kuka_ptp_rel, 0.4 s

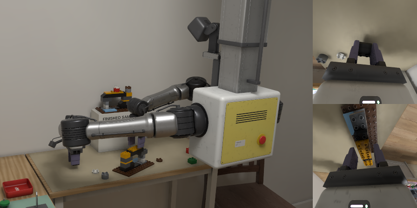R joints 96 -15 -101 82 -83 79 -15, 388 216 116, 0 0 -100, -93 -37 0, 44. L joints 75 71 -88 95 84 -79 109, 491 473 40, 0 0 -100, 100 -10 0, 30. Torso joints 421. Base. Camera -1098 1057 734, 82 -52 -24, -52 -85 5

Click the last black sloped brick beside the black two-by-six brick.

R: PTP_REL {A1 1.66, A2 9.95, A3 -0.28, A4 11.33, A5 -0.60, A6 -0.85, A7 6.47}
L: PTP_REL {A1 7.89, A2 0.33, A3 1.53, A4 9.32, A5 3.20, A6 -8.68, A7 -16.57}
L: GRIP(0.9)
